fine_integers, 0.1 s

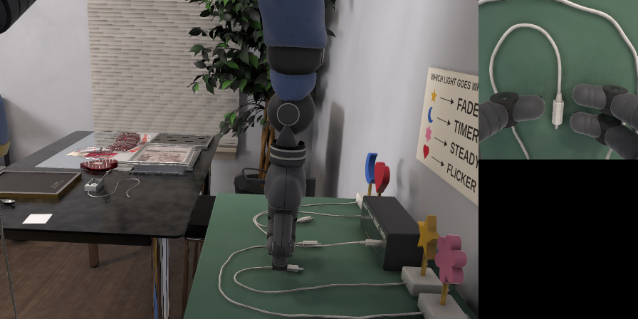R 131 -735 24, 0 1 -100, 99 13 0, 25, tips 0 -24 159, 15 23 160, -15 23 160. Camera -593 -825 402, 94 22 -26, 24 -97 3
13071,-73534,2437,-20674,-23568,-184,2469,0,-2433,15859,1517,2264,16001,-1517,2307,16043

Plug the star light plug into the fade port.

12977,-73355,2325,-20734,-23526,-171,2501,0,-2417,15887,1517,2332,15978,-1517,2337,16034
